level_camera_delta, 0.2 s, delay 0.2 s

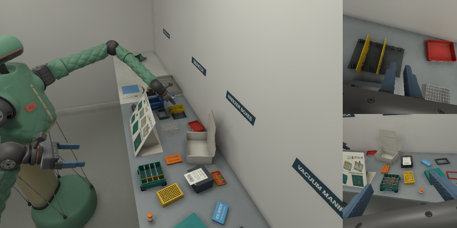R -356 586 544, 80 43 41, 51 -13 -85, 110. L 16 884 1378, 60 79 17, 27 0 -96, 16. Base. Camera 1042, 0 59 81, 100 0 0

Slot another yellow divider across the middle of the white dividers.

R500500501500500500500 L509551556501500499500 B500500500
